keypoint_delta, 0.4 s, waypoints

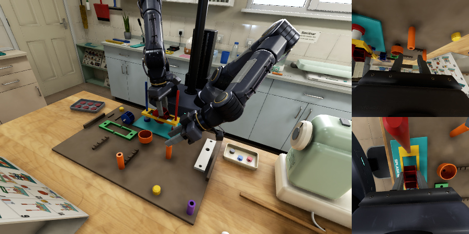R -28 389 618, 17 98 -8, -43 0 -90, 33. L 9 383 432, -71 70 11, -17 -1 -99, 39. Base. Camera 491, 4 56 83, 100 -7 0

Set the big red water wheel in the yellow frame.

R500503499486501470514501530 L499517501 B500500500
